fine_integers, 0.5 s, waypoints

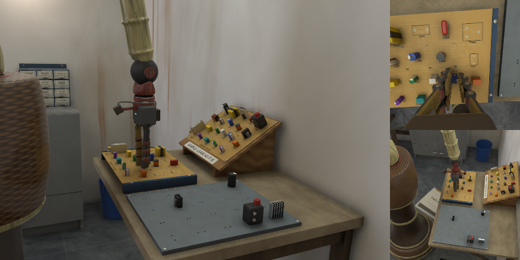R 476 -87 51, 0 0 -100, -33 -94 0, 14. Camera -152 -984 412, 67 71 -23, 73 -68 4
47623,-8727,5137,30932,-5270,50,1400

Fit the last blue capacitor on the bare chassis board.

47450,-8660,4807,30936,-5225,63,795
